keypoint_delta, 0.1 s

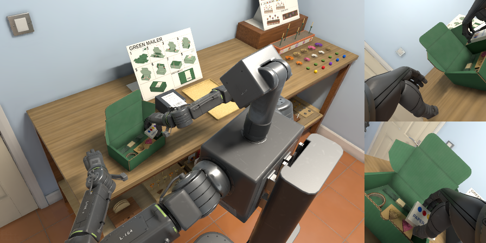R -87 868 891, -23 96 15, -80 -28 54, 40, tips 12 8 105, 18 60 105, 3 61 105, -10 62 103, -23 57 92. L -268 848 680, -20 87 45, 35 50 -79, 53, tips 12 -6 104, 18 -73 105, 3 -72 105, -10 -72 103, -23 -74 92. Base. Camera 1770, 4 67 74, 100 -5 0

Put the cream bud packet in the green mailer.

R459519486504496499529511488t500517498i500491498m501495499r500497499l500500500 L500500500501502496498498503t500500500i500499499m500500500r500500500 B500500500
